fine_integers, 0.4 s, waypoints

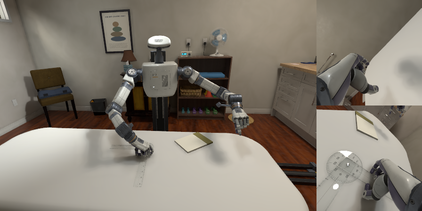R 610 -143 -3, 0 0 -100, 12 99 0, 21, tips 17 21 106, 17 71 107, 6 44 68, -10 40 60, -21 39 55. L 649 401 151, 44 0 -90, -85 32 -42, 51, tips 15 -2 124, 15 -92 125, 6 -43 74, -10 -41 66, -21 -39 59. Base. Camera 1426 -85 649, -93 4 -37, 6 100 -4
60951,-14308,-325,-1956,-31342,-55,2082,1655,2143,10631,1704,7073,10744,621,4378,6794,-953,3978,6011,-2131,3945,5451,64926,40067,15126,-16060,22274,-3703,5051,1494,-201,12434,1534,-9159,12545,600,-4346,7405,-955,-4053,6598,-2095,-3948,5907,0,0,0

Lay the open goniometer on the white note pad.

60950,-14312,279,-1949,-31329,-36,594,1629,2428,10526,1731,6568,10632,620,4377,6584,-1051,4150,5821,-2116,3990,5376,64959,40065,15094,-16063,22278,-3699,5086,1496,-198,12430,1538,-9151,12546,601,-4348,7407,-958,-4056,6615,-2071,-3949,5907,0,2,0
